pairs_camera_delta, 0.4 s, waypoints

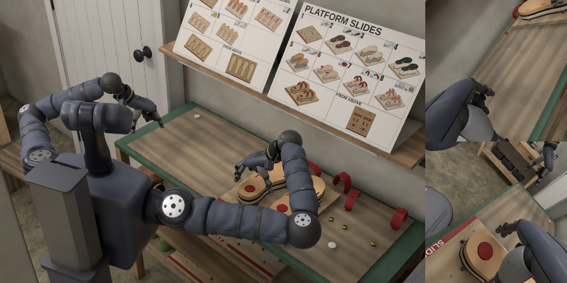R 133 135 1687, 1 80 60, -86 -29 41, 96, tips 15 -13 123, 24 106 124, 6 106 125, -10 40 66, -21 39 59. L -234 -50 1881, 1 81 59, -96 19 -23, 63, tips 15 6 124, 15 -100 125, 6 -43 74, -10 -41 66, -22 -39 60. Base. Camera 1991, -1 -81 -59

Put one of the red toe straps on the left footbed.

R: position x=+22 y=-27 z=+5 rotation rx=+6.8 ry=+5.1 rz=+0.2 thumb thumb_x=+0 thumb_y=+0 thumb_z=+0 index index_x=+0 index_y=+0 index_z=+0 middle middle_x=+0 middle_y=+0 middle_z=+0 ring ring_x=+0 ring_y=+0 ring_z=-1 little little_x=-1 little_y=+0 little_z=-1 | L: position x=+0 y=+0 z=+0 rotation rx=+0.2 ry=+0.0 rz=+0.2 grip=+1 thumb thumb_x=-1 thumb_y=+1 thumb_z=+0 index index_x=+0 index_y=+0 index_z=+0 middle middle_x=+0 middle_y=+0 middle_z=-1 ring ring_x=+0 ring_y=+0 ring_z=-1 little little_x=+1 little_y=+0 little_z=+0 | base forward=+0 left=+0 turn_left=-0.1
